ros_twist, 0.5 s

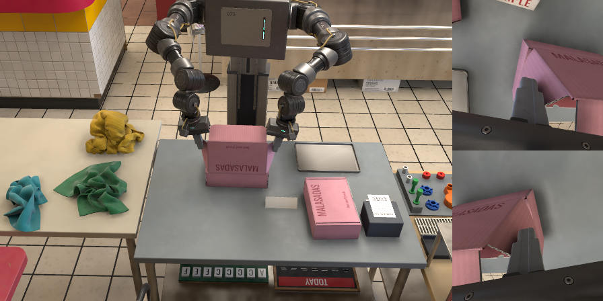R 644 -117 970, -7 20 -98, 6 -98 -20, 0. L 623 166 969, -4 -21 -98, 8 -98 20, 0. Camera 2071 164 2092, -78 -10 -62, -13 99 0

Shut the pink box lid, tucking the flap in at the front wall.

right_twist: {linear: {x: -0.044, y: 0.029, z: -0.073}, angular: {x: 0.01, y: -0.07, z: 0.00}}
right_gripper: {position: 0.000}
left_twist: {linear: {x: -0.038, y: -0.035, z: -0.074}, angular: {x: 0.00, y: -0.05, z: 0.00}}
left_gripper: {position: 0.000}
